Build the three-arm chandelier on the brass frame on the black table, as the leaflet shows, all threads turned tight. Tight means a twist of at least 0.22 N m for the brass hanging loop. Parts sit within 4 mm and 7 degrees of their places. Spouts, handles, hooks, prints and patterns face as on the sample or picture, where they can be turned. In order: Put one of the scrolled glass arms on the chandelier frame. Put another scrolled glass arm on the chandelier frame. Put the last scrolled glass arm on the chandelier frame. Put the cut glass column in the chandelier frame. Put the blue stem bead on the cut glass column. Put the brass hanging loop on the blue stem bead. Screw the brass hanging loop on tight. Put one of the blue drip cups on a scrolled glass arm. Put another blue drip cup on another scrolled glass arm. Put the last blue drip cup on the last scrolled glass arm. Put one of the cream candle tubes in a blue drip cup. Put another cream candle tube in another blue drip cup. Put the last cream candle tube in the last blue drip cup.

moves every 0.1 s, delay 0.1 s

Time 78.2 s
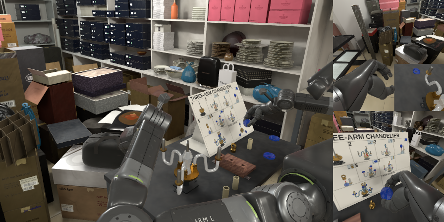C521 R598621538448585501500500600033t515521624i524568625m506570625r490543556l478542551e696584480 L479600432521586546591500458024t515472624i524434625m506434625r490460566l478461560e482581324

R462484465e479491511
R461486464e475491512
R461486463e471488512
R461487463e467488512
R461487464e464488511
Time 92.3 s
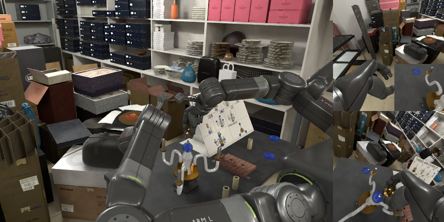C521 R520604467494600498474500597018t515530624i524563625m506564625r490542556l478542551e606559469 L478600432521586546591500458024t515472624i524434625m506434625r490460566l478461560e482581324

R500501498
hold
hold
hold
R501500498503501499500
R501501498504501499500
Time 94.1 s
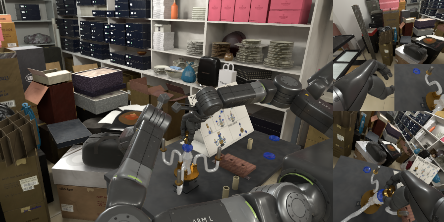C521 R520609466495600502475497597020t515529624i524562625m506564625r490543556l478542551e604560468 L479600432521586546591500458024t515472624i524434625m506434625r490460566l478461560e482581324

Rt500501500i500500501m500499500
Rt500499500i500501500m500501500
Rt500499500i500502500m500502500
Rt500498500i500503500m500503500
Rt500498500i500503500m500503500
Rt500491500i500509500m500508500r500498503l500499503
Rt501491500i500510500m500509500r500499503
Ri500509500r500498506l501498506
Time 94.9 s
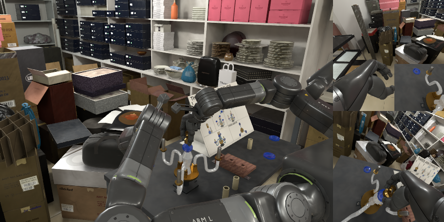C521 R520609466495600502474497597033t514522624i524570625m506571625r490542558l478541553e604561468 L479600432521586546591500458024t515472624i524434625m506434625r490460566l478461560e482581324

Rr500500504
Rr500500502l500500503
Rr500500502l500500502
Rr500500502
R502498500498500499500
R502497501494500498500r500500502l501500501
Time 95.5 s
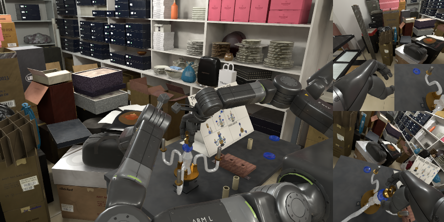C521 R520609466495600502474497597044t515518624i524576625m506576625r490541564l478539559e604561468 L479600432521586546591500458024t515472624i524434625m506434625r490460566l478461560e482581324

R501496502490499497500
R501496503488499496500r500499501
R501495503487500495500r500499501
R501495502486500494500e492503496
R501495502487499495500e493501496
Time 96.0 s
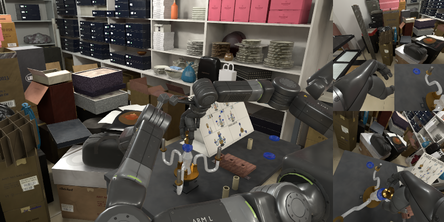C521 R520607467503598482475518595044t515517624i524576625m506576625r490540566l479539559e603563468 L479600432521586546591500458024t515472624i524434625m506434625r490460566l478461560e482581324

R501496502489499496500
R501497501492500497500
R500498501495500498500
R494498503
R488498507
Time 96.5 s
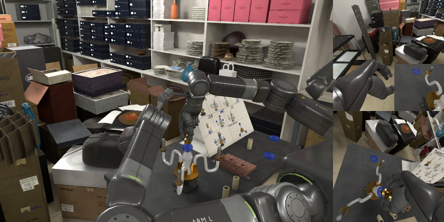C521 R520606467509594467475534591044t515517624i524576625m506576625r490540566l479539559e600564466 L479600432521586546591500458024t515472624i524434625m506434625r490460566l478461560e482581324

R488499510
R492499512
R497499513
R500499514
R504499512
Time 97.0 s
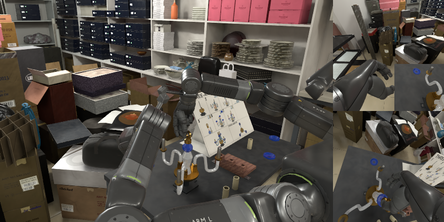C521 R515606474509594467475534591044t515517624i524576625m506576625r490540566l479539559e595566461 L479600432521586546591500458024t515472624i524434625m506434625r490460566l478461560e482581324

R508499510
R511499508t499500500
R514499506
R515499501t497501500
R515499496t495501500
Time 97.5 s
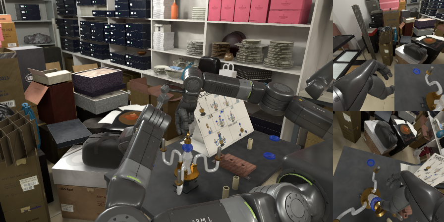C521 R518606477509594467475534591044t518517624i524576625m506576625r490540566l479539559e600566467 L478600432521586546591500458024t515472624i524434625m506434625r490460566l478461560e482581324

R513499490
R509498487t496498500
R504498486
R499499486t499495501
R495500488e492496492
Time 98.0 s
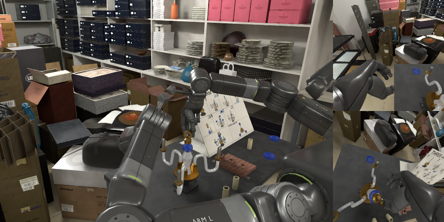C521 R522606473509594467475534591041t512520624i524576625m506576625r490540566l479539559e603565469 L479600432521586546591500458024t515472624i524434625m506434625r490460566l478461560e482581324

R491499490t502495501
R489498495t503496500
R488499499t504497500
R489499504t505499500
R491499507t505501500
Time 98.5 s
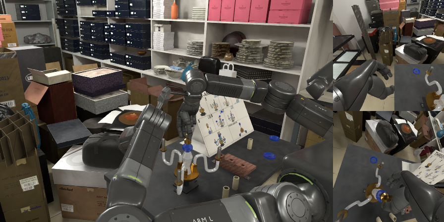C521 R517606470509594467475534591048t512514625i524576625m506576625r490540566l479539559e597565463 L479600432521586546591500458024t515472624i524434625m506434625r490460566l478461560e482581324

R496499511t505502500
R500499513t503504500
R504499513
R508499512t500506499
R512499509t498506499
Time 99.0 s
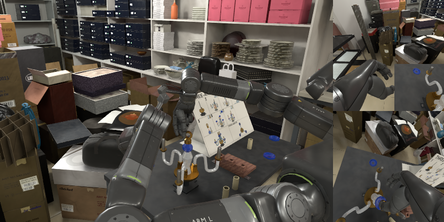C521 R515606475509594467475534591048t519514625i524576625m506576625r490540566l479539559e596566463 L478600432521586546591500458024t515472624i524434625m506434625r490460566l478461560e482581324

R514499505t497506499
R515499501
R515499496t495502500
R512498491t495499500
R509498487t496497501
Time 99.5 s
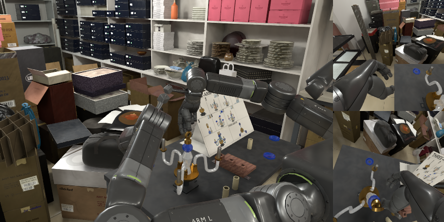C521 R521606477509594467476534591039t516523624i524576625m506576625r490540566l479539559e603566469 L479600432521586546591500458024t515472624i524434625m506434625r490460566l478461560e482581324

R504499485t498495501
R500499486t499494501
R495499488t500494501
R492499490t501494500
R489499495t503495500
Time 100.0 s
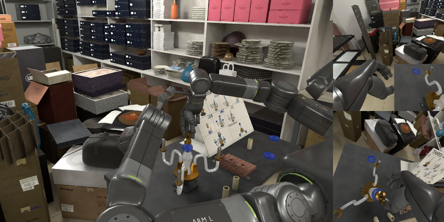C521 R521606471509594467475534591042t512519624i524576625m506576625r490540566l479539559e601565467 L479600432521586546591500458024t515472624i524434625m506434625r490460566l478461560e482581324

R489499499t504496500
R493499500
Rt505499500
Rt504501500
R502499501t504503500
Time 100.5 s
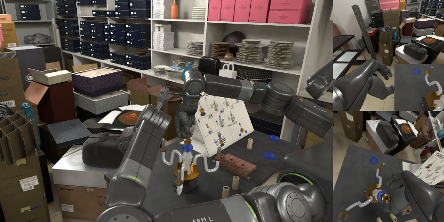C521 R517606470509594467475534591048t515513624i524576625m506576625r490540566l479539559e598566464 L479600432521586546591500458024t515472624i524434625m506434625r490460566l478461560e482581324

hold
Rt502504500
Rt502505500
R498499503t501505500
R494499506t501505500
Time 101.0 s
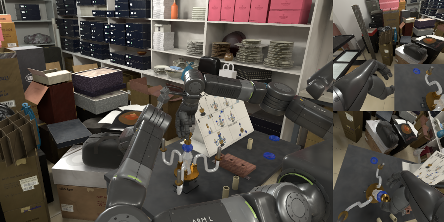C521 R517606470509594467475534591047t516515625i524576625m506576625r490540566l479539559e597566464 L479600432521586546591500458024t515472624i524434625m506434625r490460566l478461560e482581324

R494499509t500505500
R498499511t500505500
R503499513t500505500
R507499512
R510498510t499505499e507497506
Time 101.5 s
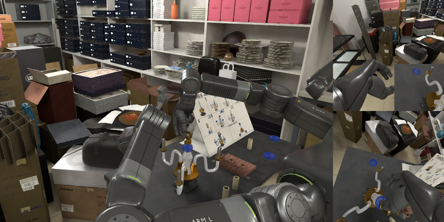C521 R515606475509594467475534591044t517517625i524576625m506576625r490540566l479539559e596567463 L478600432521586546591500458024t515472624i524434625m506434625r490460566l478461560e482581324

R513498506e510496509
R515498501t497502499e513496511
R515499496t496499500
R513499492t496497500
R510499489t496496501
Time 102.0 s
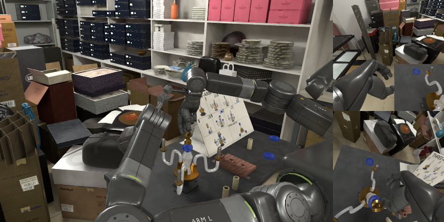C521 R521606476509594467476534591038t516523624i524576625m506576625r490540566l479539559e602565468 L479600432521586546591500458024t515472624i524434625m506434625r490460566l478461560e482581324

R505499487t497494501
R500499485t498493501
R496498487t500494500
R492499489t502495500
R490499493t503495500
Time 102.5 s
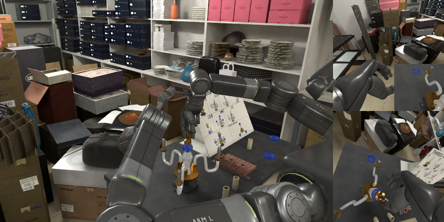C521 R521606471509594467475534591043t512518624i524576625m506576625r490540566l479539559e602565467 L479600432521586546591500458024t515472624i524434625m506434625r490460566l478461560e482581324

R489499498
R492499500t504497500
Rt505499500
Rt505501500
R502498501t504503500
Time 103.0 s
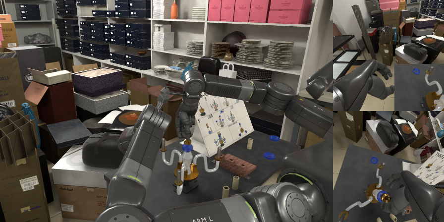C521 R517607470509594467475534591048t514513624i524576625m506576625r490540566l479539559e598566464 L478600432521586546591500458024t515472624i524434625m506434625r490460566l478461560e482581324

Rt503504500
Rt502505500
Rt501505500
Rt501505500
Rt501505500
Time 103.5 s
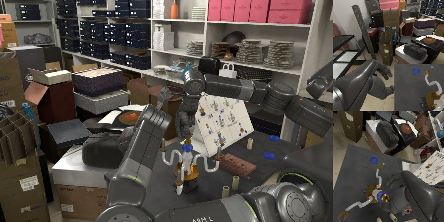C521 R517606470509594467475534591046t516515624i524576625m506576625r490540566l479539559e598565464 L479600432521586546591500458024t515472624i524434625m506434625r490460566l478461560e482581324

Rt500505500
Rt500505500
Rt499505500
hold
hold
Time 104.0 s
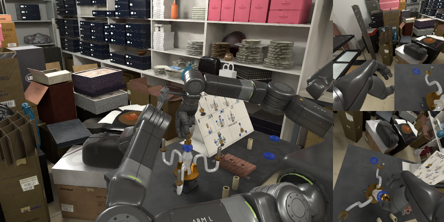C521 R517606470509594467475534591044t517517625i524576625m506576625r490540566l479539559e598565464 L479600432521586546591500458024t515472624i524434625m506434625r490460566l478461560e482581324

R501500502500501500500t499504500
R500501503t498504500
R499501504
R498500503t498505499
hold
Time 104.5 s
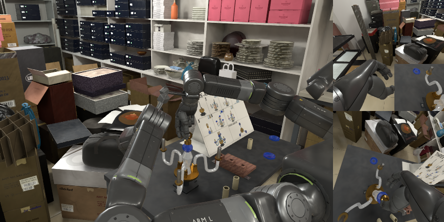C521 R516607471509594467476534591045t515516625i524576625m506576625r490540566l479539559e597566463 L479600432521586546591500458024t515472624i524434625m506434625r490460566l478461560e482581324

hold
hold
Rt500505499
R502499501
hold
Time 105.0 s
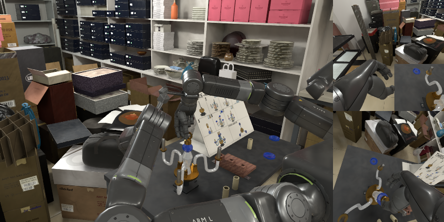C521 R516607471509594467476534591044t514517624i524576625m506576625r490540566l479539559e597566463 L479600432521586546591500458024t515472624i524434625m506434625r490460566l478461560e482581324

Rt501504499
hold
hold
Rt500504500
hold
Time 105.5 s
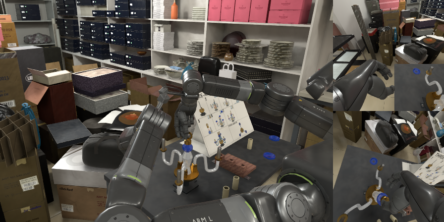C521 R516607471509594467476534591044t515518624i524576625m506576625r490540566l479539559e597566463 L479600432521586546591500458024t515472624i524434625m506434625r490460566l478461560e482581324

hold
R500499503
R499499506499500500500
R499499508
R500499508
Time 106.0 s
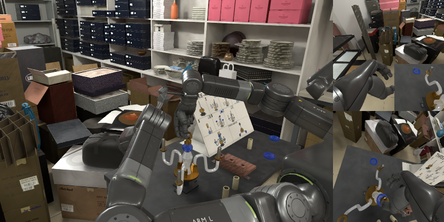C521 R515607472509594467476535591046t515515624i524576625m506576625r490540566l479539559e596567462 L479600432521586546591500458024t515472624i524434625m506434625r490460566l478461560e482581324

R501499506500500501500
Rt500507500
Rt499508500
Rt499509499
hold
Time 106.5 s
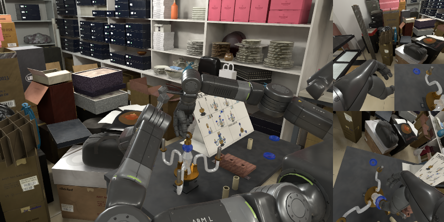C521 R515607474508594467476534591046t516515625i524576625m506576625r490540566l479539559e596567462 L479600432521586546591500458024t515472624i524434625m506434625r490460566l478461560e482581324

Rt498509499
hold
hold
Rt498508499
Rt497508499
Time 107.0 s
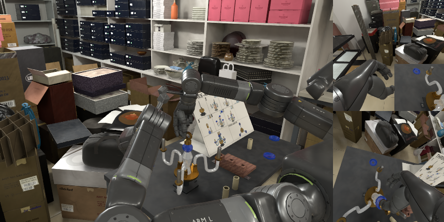C521 R515607474508594467476534591045t516517625i524576625m506576625r490540566l479539559e596567462 L479600432521586546591500458024t515472624i524434625m506434625r490460566l478461560e482581324

hold
R503499504t497509499
R503499506
R505499507
R505499507t497509498
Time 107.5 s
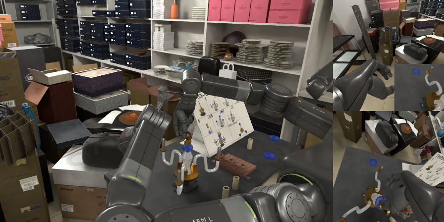C521 R515607474508594467476535591045t516516625i524576625m506576625r490540566l479539559e596567463 L478600432521586546591500458024t515472624i524434625m506434625r490460566l478461560e482581324

R505499506
Rt495510498
hold
Rt494510498
Rt494511498
Rt493511498
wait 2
R500494500500499499500t492511498
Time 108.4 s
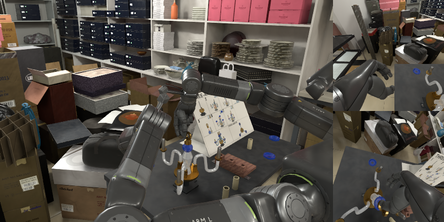C521 R515607475508594467476534591045t517516624i524576625m506576625r490540566l479539559e596567463 L478600432521586546591500458024t515472624i524434625m506434625r490460566l478461560e482580324

R496488496501499499500
R497480495502498500500
R502476495503496501500t498505500i500497500m500497500
R506482493505492502500t502502501i500492500m500495500
R508491491508488503500t504500502i500495500m500495500e515489512
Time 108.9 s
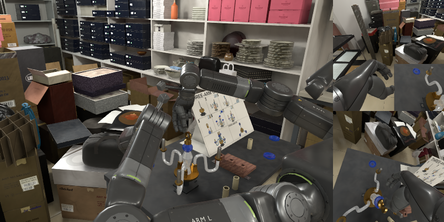C521 R514600474510595471473531591033t511526623i524574625m506575625r490540566l479539559e595563460 L479600432521586546591500458024t515472624i524434625m506434625r490460566l478461560e482581324

R509495489510486504500t503501501i500495500m500495500e520488515
R509495489510486505500i500496500m500495500e520491515
R509495489509486505500t501503500i500498500m500498500e520494514
R509496490509486506500t502511497i499495499m500495498r500500498l500500498
R509496491508487506500t501500500i500499500m500499500r500500501l500500501
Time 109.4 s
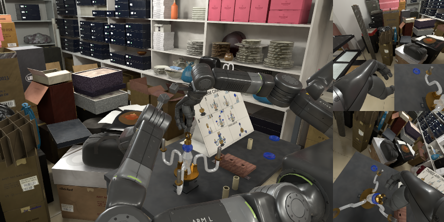C521 R518597469507599490449512585024t515529624i524567625m506568625r490540566l479539559e607558469 L479600432521586546591500458024t515472624i524434625m506434625r490460566l478461560e482581324

R508496492507489505500r500500501l500500501
R506497494505492503500m500501501r500500501
R504498496503493502500
R502499498501484501500
R502499499500472501500t500499500
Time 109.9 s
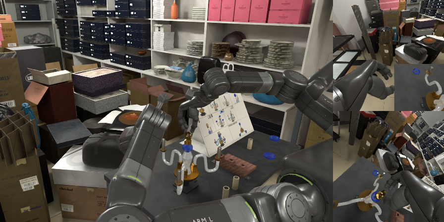C521 R520597466501600501433500575023t515528624i524566625m506567625r490540566l479539560e613558473 L479600432521586546591500458024t515472624i524434625m506434625r490460566l478461560e482581324

R502499500499465500500
R502499500499464500500e514516514
R501499500499465500500
R501499500500465500500
R501499499500465500500
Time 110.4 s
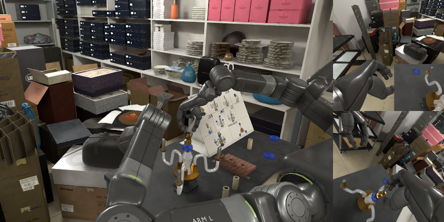C521 R520597466501600500401501516024t515527624i524566625m506567625r490540566l479539560e619567480 L479600432521586546591500458024t515472624i524434625m506434625r490460566l478461560e482581324

R502499500500464501500
R502499500500464501500
R502499500500464500500
R501499499500464500500
R501500499500466500500
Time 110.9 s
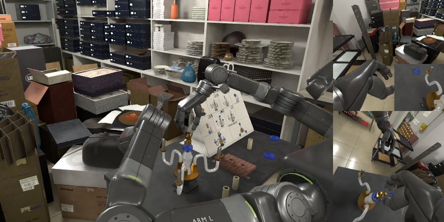C521 R520597466501600500409501459024t515527624i524566625m506567625r490540566l479539560e612576479 L479600432521586546591500458024t515472624i524434625m506434625r490460566l478461560e482581324

R502504499500479500500
R502508500500492500500e497503498
R503512501
R502513500
R501512499
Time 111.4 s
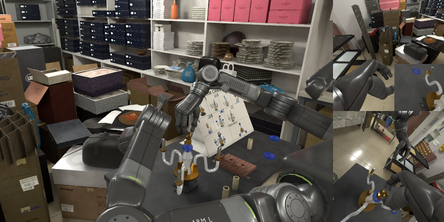C521 R521601466501600500423500437024t515527624i524566625m506567625r490540566l479539560e609579478 L479600432521586546591500458024t515472624i524434625m506434625r490460566l478461560e482581324

R501508499
hold
R502500500
Rt500503500i500498500m500497500
Rt500505500i500495500m500495500
